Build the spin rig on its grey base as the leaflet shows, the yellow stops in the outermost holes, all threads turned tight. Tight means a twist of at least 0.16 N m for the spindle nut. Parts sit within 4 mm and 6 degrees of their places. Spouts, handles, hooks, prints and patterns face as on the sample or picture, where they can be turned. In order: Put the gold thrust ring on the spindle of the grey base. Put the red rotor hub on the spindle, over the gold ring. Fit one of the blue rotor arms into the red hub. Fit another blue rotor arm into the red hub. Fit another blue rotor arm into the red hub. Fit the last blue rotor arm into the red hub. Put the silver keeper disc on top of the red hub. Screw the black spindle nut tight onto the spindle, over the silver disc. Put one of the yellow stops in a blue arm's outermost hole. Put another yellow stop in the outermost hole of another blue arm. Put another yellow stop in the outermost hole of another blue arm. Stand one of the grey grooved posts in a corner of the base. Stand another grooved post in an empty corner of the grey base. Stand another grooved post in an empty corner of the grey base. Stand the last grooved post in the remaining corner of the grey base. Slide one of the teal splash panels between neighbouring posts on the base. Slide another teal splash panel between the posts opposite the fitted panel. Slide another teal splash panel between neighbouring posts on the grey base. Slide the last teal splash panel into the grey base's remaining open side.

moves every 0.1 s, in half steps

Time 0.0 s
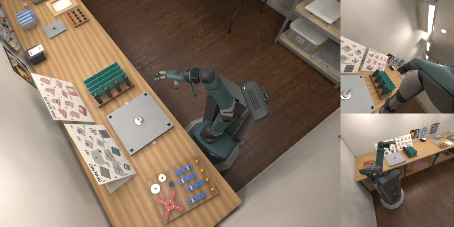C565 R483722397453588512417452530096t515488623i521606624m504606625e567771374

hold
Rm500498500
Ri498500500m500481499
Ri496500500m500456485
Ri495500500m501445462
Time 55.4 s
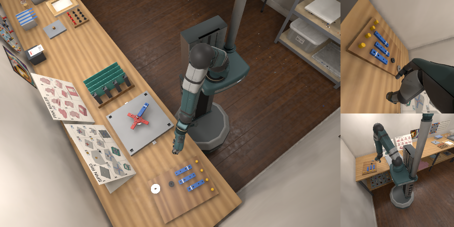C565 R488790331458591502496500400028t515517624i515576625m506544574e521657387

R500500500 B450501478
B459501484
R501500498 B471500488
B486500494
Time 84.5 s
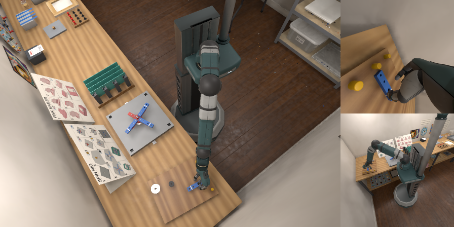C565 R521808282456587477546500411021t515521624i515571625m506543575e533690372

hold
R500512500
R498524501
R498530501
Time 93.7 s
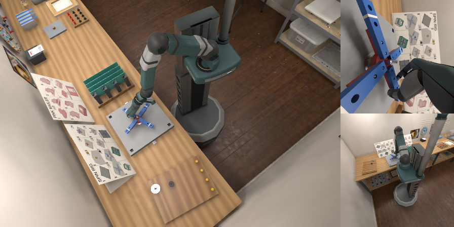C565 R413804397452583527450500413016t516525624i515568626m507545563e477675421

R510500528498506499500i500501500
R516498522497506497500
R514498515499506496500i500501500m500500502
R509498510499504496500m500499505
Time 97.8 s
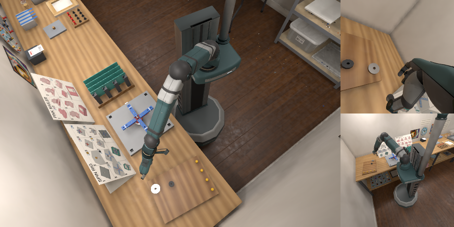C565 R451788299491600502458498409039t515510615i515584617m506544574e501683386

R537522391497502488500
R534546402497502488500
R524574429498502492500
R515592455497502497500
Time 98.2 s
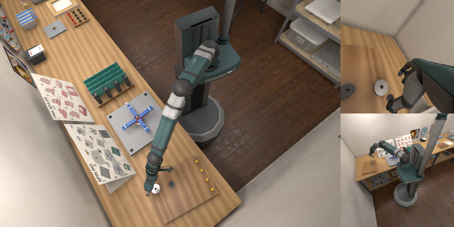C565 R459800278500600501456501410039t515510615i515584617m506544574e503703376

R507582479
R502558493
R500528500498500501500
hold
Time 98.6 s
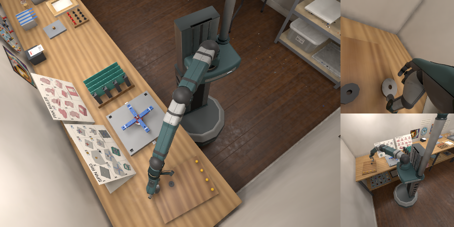C565 R459811276500600500456500410039t515510615i515584617m506544574e503716373

hold
R500500500
R500504500
R500520500
R498534501
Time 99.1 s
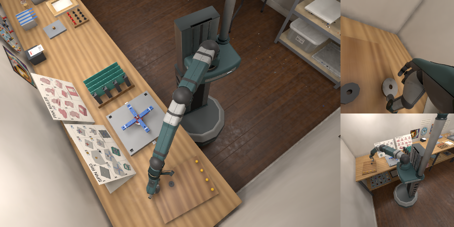C565 R459811276500600500456500410039t515510615i515584617m506544574e503718373

R499534502
R499526502
R500516500
R500506500t500501497i500498497
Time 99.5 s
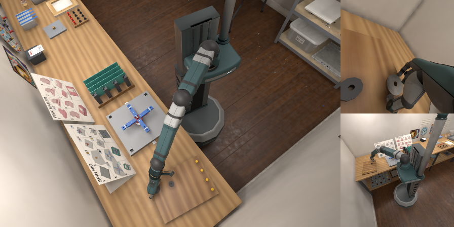C565 R459818276500600500456500410039t515510615i515584617m506544574e503723373

R500508500t500504500i500496500m500500499
R500510500t500509499i500491499m500500497
R501510502t501512499i501489498
R501512502t501511498m500500497
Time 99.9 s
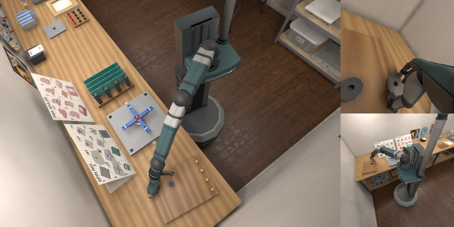C565 R459818276500600500456500410032t515514614i515578615m506544572e503724373

R500512500m500500497
Rm500500497
Rt501508498i501494498m500500497
Rm500500497
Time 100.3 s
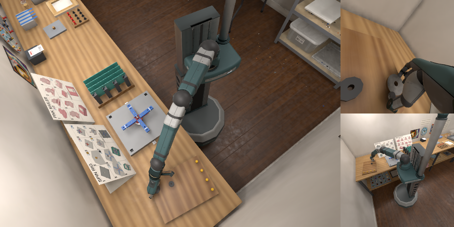C565 R459819276500600500456500410030t515515612i516576613m506544568e503724373

Ri501494498m500500497
hold
Rt501508498i501494498m500500497
hold
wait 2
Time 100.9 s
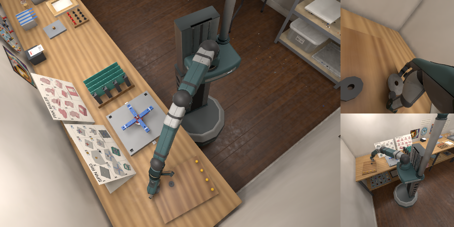C565 R459819276500600500456500410030t515515611i516577612m506544564e503724373

R502496499i500493498m500501499
R502484499
R500470500
R501460502
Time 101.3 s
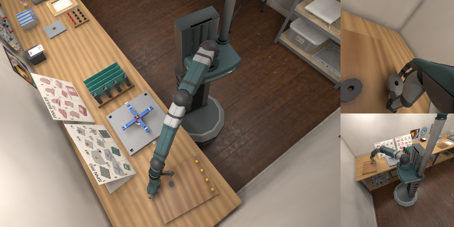C565 R459816276500600500456500410030t516516611i515577612m506545563e503721373

R500458500
R500464500
R500480500
R500492500
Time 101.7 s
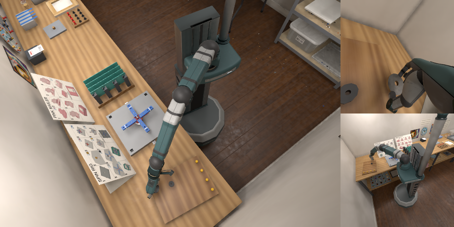C565 R459809276500600500456500410030t516516611i515577612m506545563e503715374

hold
hold
R501476502
R499450504500502500500
R494424522
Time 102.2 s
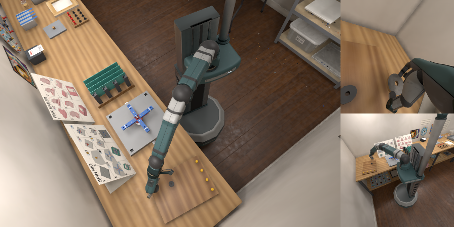C565 R459804277500600500455500410030t516516611i515577612m506545563e503710374

R487412545500506500500
R477428577500510500500
R470456603502512499500
R467480617502514499500
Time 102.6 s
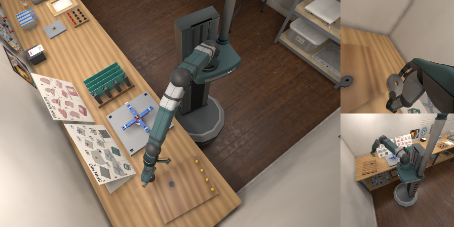C565 R454790292500600499450499413030t516515611i515577612m506545563e502688382

R466494619502516499500
R464500621502516499500
R463500624502516499500
R463500624502518499500
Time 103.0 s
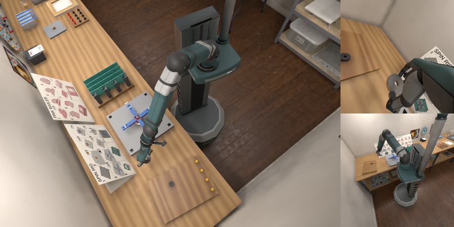C565 R447789318500600499440500420030t516515611i515577612m506545563e499675394

R463500622502520499500
R461500623502520499500
R461500623502520499500t499508498i501493498
R463500622502522499500
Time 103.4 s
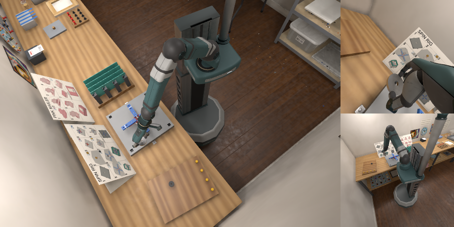C565 R440789340500600500430500428030t516516611i515577612m506545563e495667405

R463500624500522500500
R461500624500524500500
R461500623502524499500
R464506620502524499500
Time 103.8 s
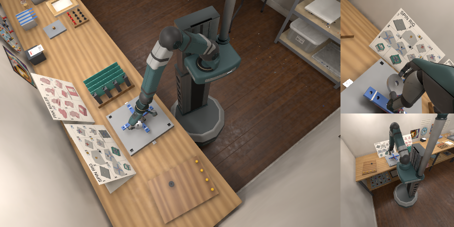C565 R433789366500600499419500442030t514516610i515577612m506545563e492662416

R468512610500522500500
R477528575500516500500
R485538537
R493528514502502499500
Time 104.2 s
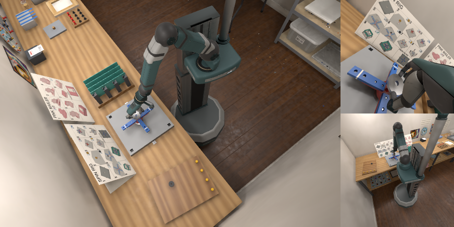C565 R427795385500600499411500454030t514516610i515577612m506545563e487664421

Rt502508499
hold
hold
hold
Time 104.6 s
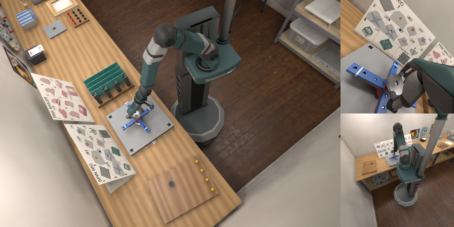C565 R427796386500600500411500454030t515516611i515577612m506545563e486665421

hold
R498502501
R498506501501500502500
R498514501
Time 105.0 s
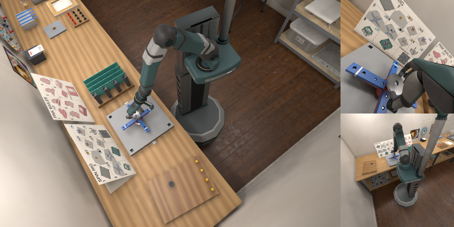C565 R426796386500600500411500454030t515516611i515577612m506545563e485665421

R500518500
R500520500500500500500
R500522500
R500520500
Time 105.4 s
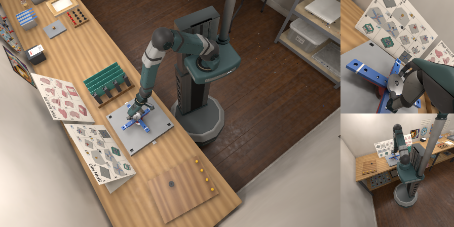C565 R426801386500600500411500454030t515516611i515577612m506545563e483668420

R500516500
R502510499
hold
hold
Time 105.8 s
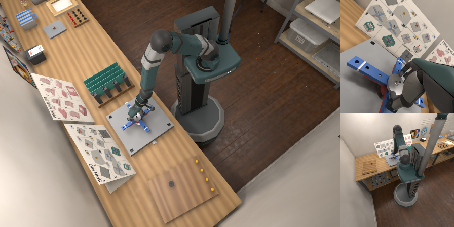C565 R426804386500600500411500454030t515516611i515577611m506545563e481670419

hold
hold
R500498500t501506499i501495499
R500494500t500502500i500498500
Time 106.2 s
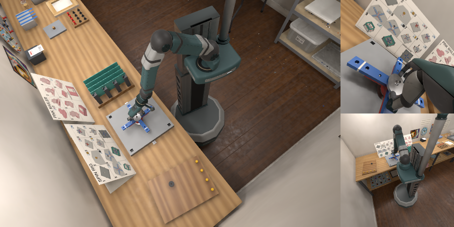C565 R426803386500600500411500454030t515516611i516577612m506545563e482670419

R500490500t500499502i500501502
R500488500t500497505i500502505
R500488500
R500486500t500497503i500503503m500499505
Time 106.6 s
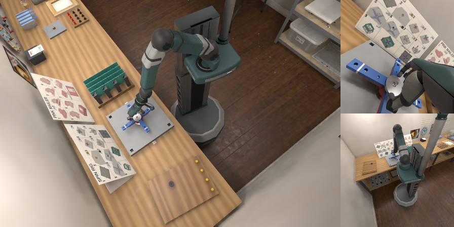C565 R426801386500600500411500454035t515513615i515580616m506545563e483668419

R500480500t500497501i500503501m500498507
R500474500i500503500m500499508
R500472500i500503500m500500506
R500472500i500502499m500500504
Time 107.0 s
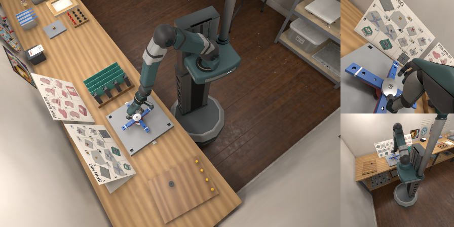C565 R426795386500600500411500454038t515510616i515583617m506543572e486665421

R500482500t500499500m500500503
hold
hold
hold
Rt500499500i500501501m500500501
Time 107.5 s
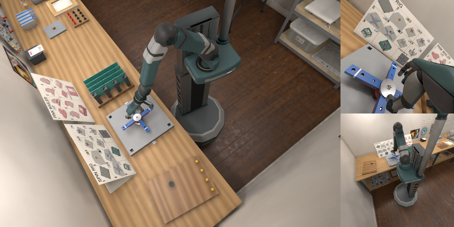C565 R426794386500600500411500454039t515509616i515584616m506543574e487663422

Rt500495504i501506506m499501512
Rt501488507i504514508m498514534
Rt497483507i505515507m499537546
Rt500485503i506511503m501557536
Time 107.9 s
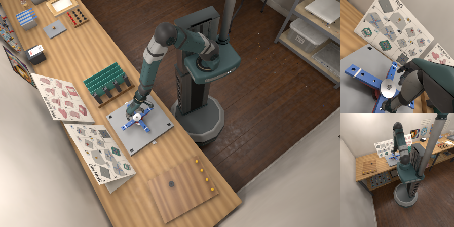C565 R426794386500600500411500454075t514494624i520601625m504567618e487663422

Rt502491500i505504501m502542517
Rt501496499i503503499m502527501
Rm501512498
Rm500507499
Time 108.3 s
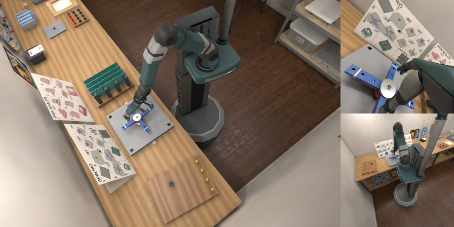C565 R426794386500600500411500454096t516488623i523605625m507604625e487663422

R503500497t499512501i500491501m500492500
R513502478500494500500t500517501i500484501m500487500
R525504454500488500500t500515501i500486501m500488500
R538506427500482500500t500513500i500489500m500488500
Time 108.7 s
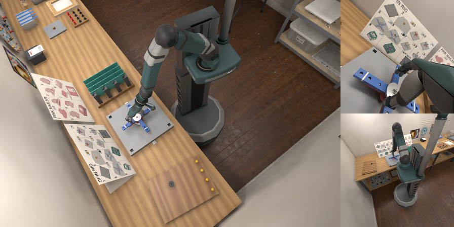C565 R430794379500600500414500448072t515504624i523590626m507592625e488664419

R551508405500478500500t500513500i500489500m500488500
R558510391500474500500t500507500i500489500m500488500
R560510386500474500500t500505500i500496500m500495500
R562512386500474500500t500503500i500497500m500495500
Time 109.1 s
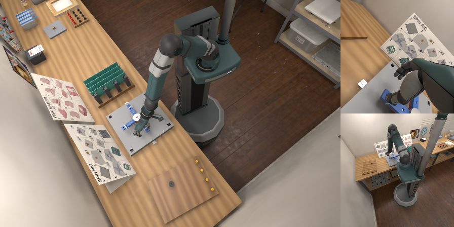C565 R442797356500600501426500433051t515514624i523579626m507580625e492666408

R562510386498476501500m500499500
R564510385498476501500t500507499i500495499m500496499
R564510385500476500500t500502500i500498500m500498500
R562510386500478500500t500508499i500496499m500495499
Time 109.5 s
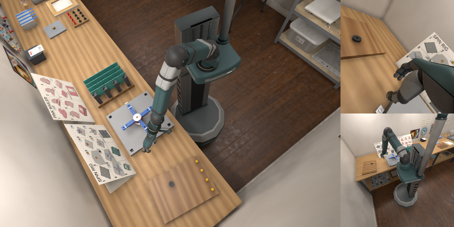C565 R454799335500600500438500422042t515519624i523576625m506577625e498671397

R563510388500478500500t500497500i500502500m500500501
R564510385498480501500
R563510388498480501500t500495501
R563510388500482500500m500501500
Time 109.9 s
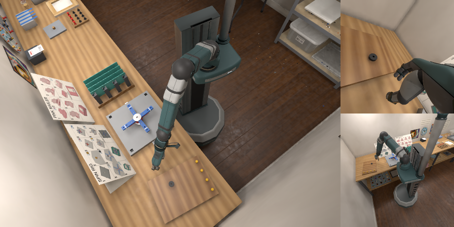C565 R468801308500600501453500412046t515516624i523577625m507577626e505679386

R563508388500482500500
R561508390498484501500
R556512400498486501500
R541518429498490501500
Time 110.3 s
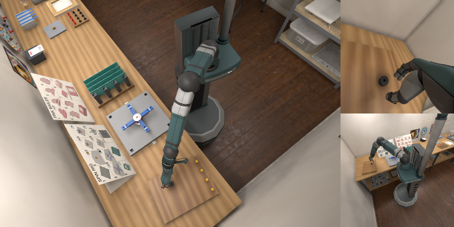C565 R481804286500600501464501407046t515516625i523577625m507577626e511691376

R526520458498494501500
R511512480
hold
hold
hold
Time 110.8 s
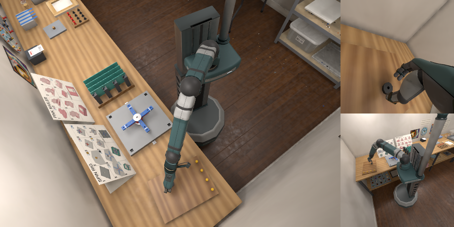C565 R483806283500600500465500406046t515516625i523577625m507577626e513696374

hold
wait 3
R498514501
R498528501
R500534500
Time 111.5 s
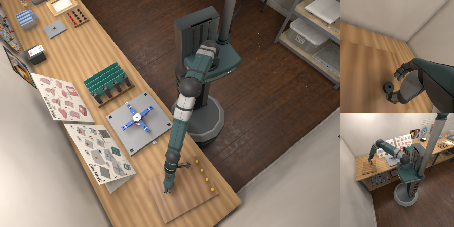C565 R483808283500600500465500406046t515516625i523577625m507577626e512698373

R500532500
R501526502
R501520502t500506500i500496501m500494500
R500510500
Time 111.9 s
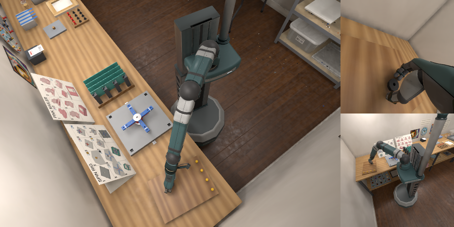C565 R483815283500600500465500406044t515517625i523577625m507576626e512702372

R500504500t500506500i500495500m500494500
R500502500t500505500i500493500m500494500
Rt500505500i500493500m500494500
Rt500505500i500494500m500494500
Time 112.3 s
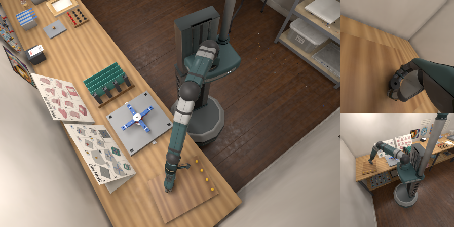C565 R483816283500600500465500406030t515524625i523569626m507568626e512703372

Rt500500499i500493500m500499500
Rt500505499i500497499m500498499
Rt501512497i500495498m500495498
Rt501514497
